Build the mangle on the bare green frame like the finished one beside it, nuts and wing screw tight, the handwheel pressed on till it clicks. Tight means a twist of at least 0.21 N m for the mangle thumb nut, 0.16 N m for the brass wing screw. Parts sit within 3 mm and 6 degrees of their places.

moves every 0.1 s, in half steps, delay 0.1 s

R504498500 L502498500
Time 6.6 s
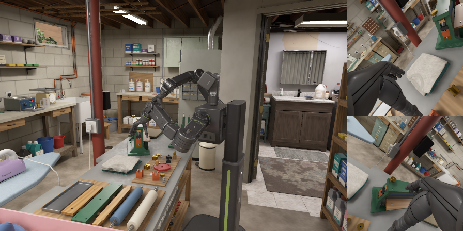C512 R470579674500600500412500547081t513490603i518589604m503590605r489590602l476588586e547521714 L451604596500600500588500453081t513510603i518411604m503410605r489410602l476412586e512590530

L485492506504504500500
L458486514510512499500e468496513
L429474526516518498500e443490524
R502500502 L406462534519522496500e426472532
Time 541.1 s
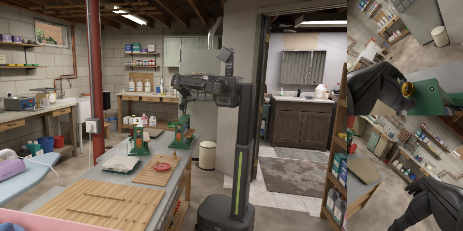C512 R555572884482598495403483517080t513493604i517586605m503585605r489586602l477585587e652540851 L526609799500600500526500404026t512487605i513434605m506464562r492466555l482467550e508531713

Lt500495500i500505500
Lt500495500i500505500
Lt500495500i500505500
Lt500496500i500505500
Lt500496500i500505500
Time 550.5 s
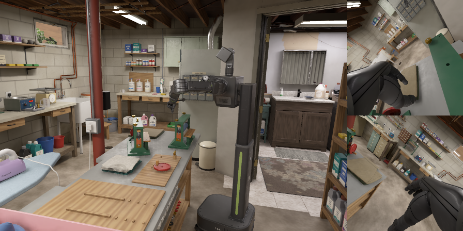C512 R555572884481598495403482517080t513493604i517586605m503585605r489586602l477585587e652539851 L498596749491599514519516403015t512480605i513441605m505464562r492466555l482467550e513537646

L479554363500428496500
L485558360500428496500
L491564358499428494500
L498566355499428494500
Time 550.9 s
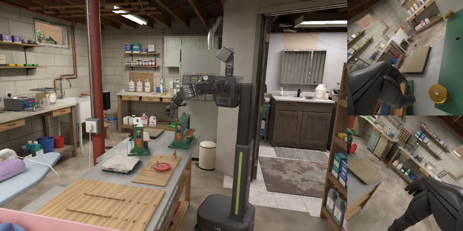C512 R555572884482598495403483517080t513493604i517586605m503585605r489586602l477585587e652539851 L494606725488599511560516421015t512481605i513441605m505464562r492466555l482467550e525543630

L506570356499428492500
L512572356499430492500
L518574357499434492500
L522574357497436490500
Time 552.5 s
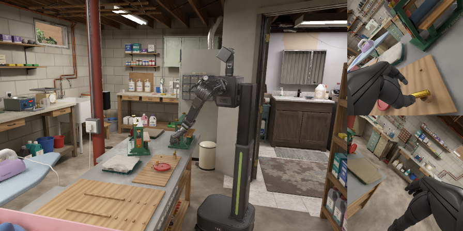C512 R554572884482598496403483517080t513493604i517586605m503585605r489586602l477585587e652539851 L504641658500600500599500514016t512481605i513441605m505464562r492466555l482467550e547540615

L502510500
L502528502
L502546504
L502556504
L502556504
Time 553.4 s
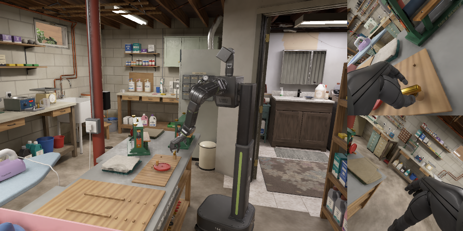C512 R554572884482598496403483517080t513493604i517586605m503585605r489586602l477585587e652539851 L504652659500600500599500514016t512481605i513441605m505464562r492466555l482467550e538547620

L502502498
hold
hold
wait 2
L502500500
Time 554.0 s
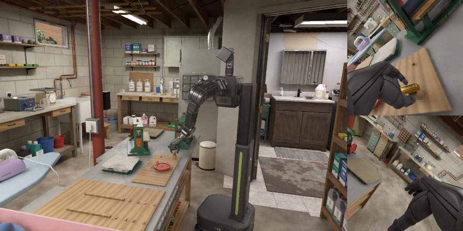C512 R554572884482598496403483517080t513493604i517586605m503585605r489586602l477585587e652539851 L504653659500600500599500514016t512481605i513441605m505464562r492466555l482467550e537547621

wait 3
Lt500495500i499502500
Lt500493500i499504500
Lt500493500i500504500
Lt500494500i500505500
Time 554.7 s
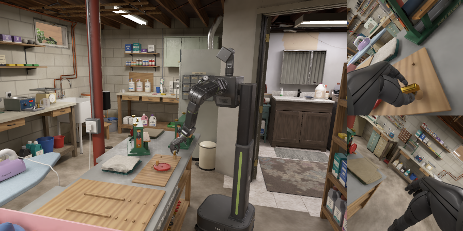C512 R554572884482598496403483517080t513493604i517586605m503585605r489586602l477585587e652539851 L504654659500600500599500514011t512477605i512443605m505464562r492466555l482467550e537547621

Lt500495500i500505500
Lt500495500i500505500
Lt500494500i501505500
Lt500496499i500504499
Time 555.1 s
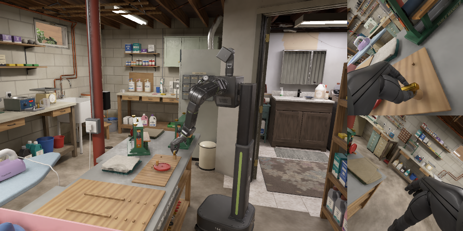C512 R554572884482598496403483517080t513493604i517586605m503585605r489586602l477585587e652539851 L504653659500600500599500514003t513471605i513448606m505464562r492466555l482467550e537547621

L500500500t501491496i502509497m500500498r500500499l500500499
Lt501485494i502514495m500500497r500500497l501500498
L500498500t502485494i503514495
L502490498t501485494i502515494m500500497l501500498
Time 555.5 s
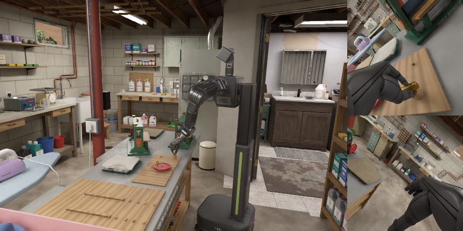C512 R554572884482598496403483517080t513493604i517586605m503585605r489586602l477585587e652539851 L504654659500600500599500514000t513469604i513449605m505464561r492466554l482467549e537548621

L502478498r500500498l500500498
L502462498m500500497r500500498l500500498
L502450500r500500498l500500498
L502440500
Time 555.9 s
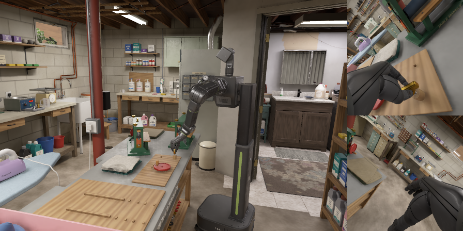C512 R554572884482598496403483517080t513493604i517586605m503585605r489586602l477585587e652539851 L504650659500600500599500514000t513469604i513449605m505464557r492466551l482467546e539546620

L502442500m500500498r500500498l500500498
L500456498
hold
Lm500499498r500499498l500499499
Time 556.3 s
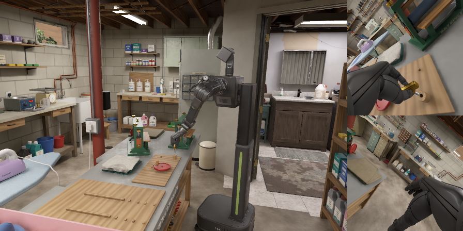C512 R555572884482598496403483517080t513493604i517586605m503585605r489586602l477585587e652539851 L504642659500600500599500514000t513469604i513449605m505463555r492467549l482467544e545541616

hold
hold
hold
L495482528500504504500m500500499r499499499l500499499
L486464557499508508500
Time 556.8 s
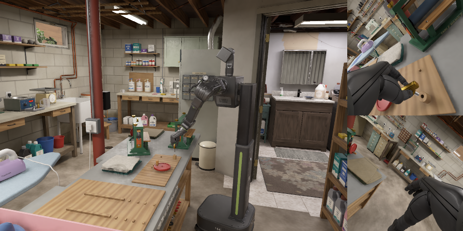C512 R554572884482598496403483517080t513493604i517586605m503585605r489586602l477585587e652539851 L504641659500600500599500514000t513469604i513449605m505462553r492466548l482466544e546541615

L476442592500516514500
L472428614500520518500
L470418626502526520500
L474412632502530520500
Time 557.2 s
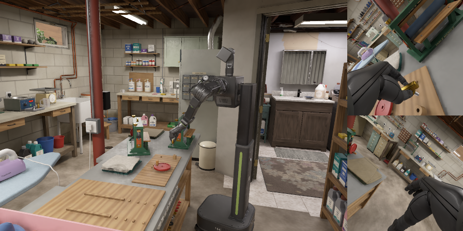C512 R554572884482598496403483517080t513493604i517586605m503585605r489586602l477585587e652539851 L500633671494600500600506507000t513469604i513449605m505462553r491465547l482465543e543542617

L477410634504536521500
L485408635504540521500
L491408636506546521500
L497410635506552519500
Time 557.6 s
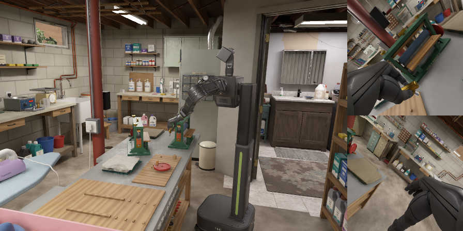C512 R554572884482598496403483517080t513493604i517586605m503585605r489586602l477585587e652539851 L496619693483598503598517489000t513469604i513449605m505463553r491465547l482465543e535545622

L505412637506558517500
L513416636506564515500
L522424631505570513500
L531434626503572508500
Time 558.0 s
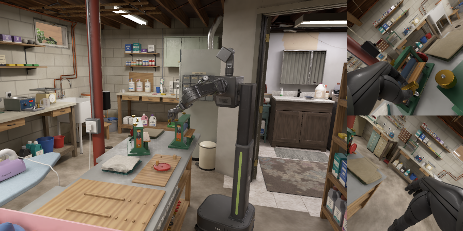C512 R554572884482598496403483517080t513493604i517586605m503585605r489586602l477585587e652539851 L496605716476596512588527460000t513469604i513449605m505463553r491465547l482465543e528546628

L539448619500574504500e452488549
L546460612496574502500
L553472602492574497500
L558482595489574495500
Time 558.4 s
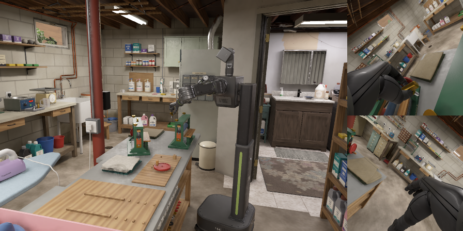C512 R555572884482598496403483517080t513493604i517586605m503585605r489586602l477585587e652539851 L501596736480596521564529429000t513469604i513449605m505463553r491465547l482465543e520545636

L563492587487574493500
L568502580483572490500
L569512572479566488500
Re498500502 L566518561477560487500e455458602
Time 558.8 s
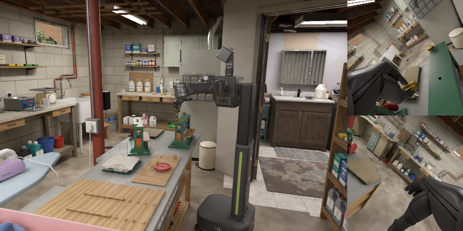C512 R555572884482598496403483517080t513493604i517586605m503585605r489586602l477585587e652539851 L511595751491598519531521407000t513469604i513449605m505463553r491465547l482465543e512542647

L557518548477550487500
L546516535481538490500
L530510519489524493500
hold
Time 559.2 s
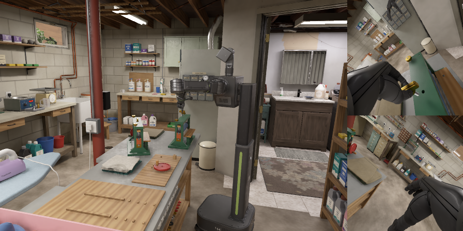C512 R555572884482598496403483517080t513493604i517586605m503585605r489586602l477585587e652539851 L521598760502600507502507400000t513469604i513449605m505463553r491465547l482465543e505536662

L506500501
hold
hold
hold
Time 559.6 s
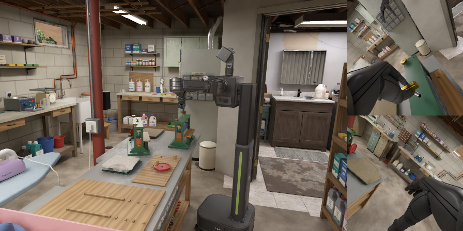C512 R555572884482598496403483517080t513493604i517586605m503585605r489586602l477585587e652539851 L523598761504600505497505400000t513469604i513449605m505463553r491465547l482465543e505535665

L502504498500500502500
L502506496500500504500
L502510496
L502510496
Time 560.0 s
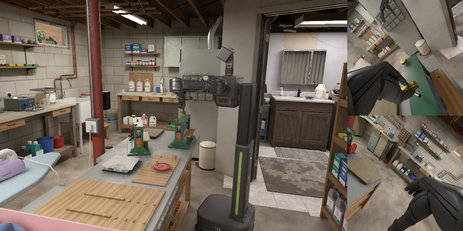C512 R555572884482598495403483517080t513493604i517586605m503585605r489586602l477585587e652539851 L523599761503600505497505400000t513469604i513449605m505463553r491465547l482465543e505535665

L502512496
L502512496
L502510496
L500510498
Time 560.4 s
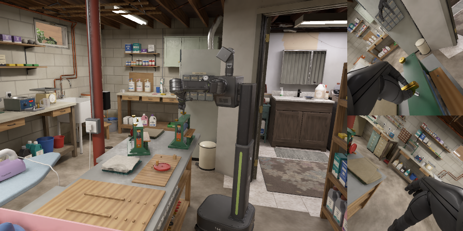C512 R555572884482598495403483517080t513493604i517586605m503585605r489586602l477585587e652539851 L523601761502600505497505400000t513469604i513449605m505463553r491465547l482465543e504537666

hold
hold
hold
hold
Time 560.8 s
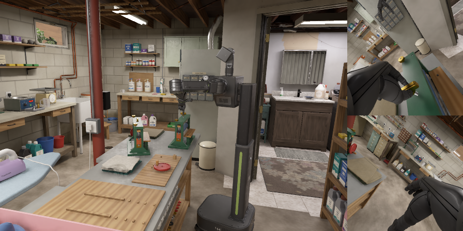C512 R555572884482598495403483517080t513493604i517586605m503585605r489586602l477585587e652539851 L523602761502600505497505400000t513469604i513449605m505463553r491465547l482465543e504537666

L502504496
L502510496
L502514496t501486495i503515494r500499500
L500516496
L500516496
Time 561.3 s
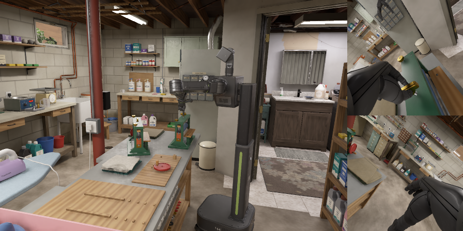C512 R555572884482598495403483517080t513493604i517586605m503585605r489586602l477585587e652539851 L523604761502600505497505400000t513469604i513450605m505463553r491465547l482465543e504538666

L500516496
hold
L502506498
hold
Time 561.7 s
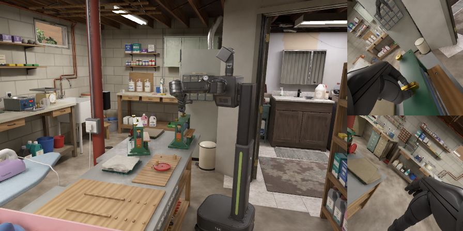C512 R555572884482598495403483517080t513493604i517586605m503585605r489586602l477585587e652539851 L523606761502600505497505400000t513469604i514449605m505463553r491464547l482465543e504540666

hold
hold
L500498498
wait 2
Lt502486495
Lt502488496i501513495
L502500496496500502500t501495499i500505499
L502502496491500505500t499500500i501500500
L502502496491500505500t500501500i501499500
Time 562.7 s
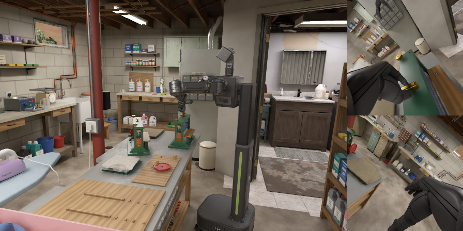C512 R555572884482598495403483517080t513493604i517586605m503585605r489586602l477585587e652539851 L523606761502600504497504400001t513470604i513449605m505463553r491464547l482465543e504540667

L503502494494500503500t500502500i500499500
L501500492t500502500i500498500
L501498490t500505500i500496500m500500501
L501498488t500511500i500489499m500501505r500500501l500501501
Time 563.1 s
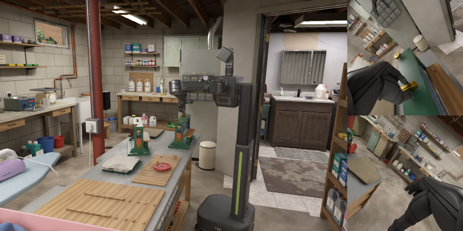C512 R555572884482598495403483517080t513493604i517586605m503585605r489586602l477585587e652539851 L523607761500600500497500400005t513472605i514446606m505463553r491464547l482465543e504539668

L501496488t500516500i499483499m500500505r500502505l500502505
L514496483t500516500i499483499m500500505r500501504l500501504
L529498475i499493500m500500505r500502504
L532500463500502500500r500501504l501501502
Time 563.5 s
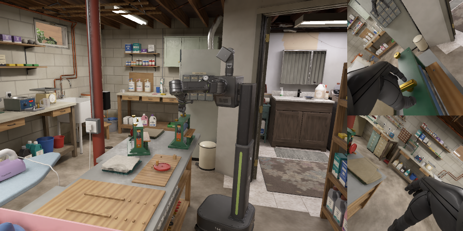C512 R555572884482598496403483517080t513493604i517586605m503585605r489586602l477585587e652539851 L523606759500600500497500400027t512486605i513430605m505463558r491466551l481467546e504539667

L524500450m500500503r500501504l501501503
L502500446500504500500r500500502
L479500451m500500501r500500501
L459500467500504500500i500505501
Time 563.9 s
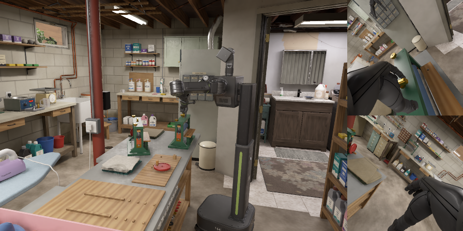C512 R555572884482598495403483517080t513493604i517586605m503585605r489586602l477585587e652539851 L527606753500600500496500400035t512492605i513425605m505463562r492467555l482468549e506540660

L447500488i499506501
L450500515500502500500i499506500e492482517
Re498500502 L460500536500502500500i498504500
L483502548500502500500i498500499
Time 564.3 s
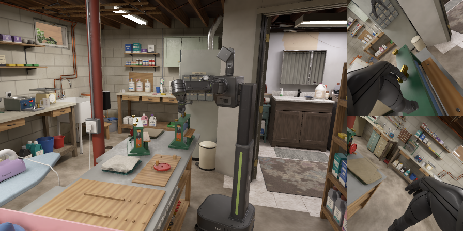C512 R555572884481598496403482517080t513493604i517586605m503585605r489586602l477585587e652539851 L521606750500600500494500400032t512492605i514432606m505463562r492467555l482468550e507538657

L509502551500502500500
L534500540500502500500i499495500e487502549
L552498520500504500500i499493500
L555498492i500493500
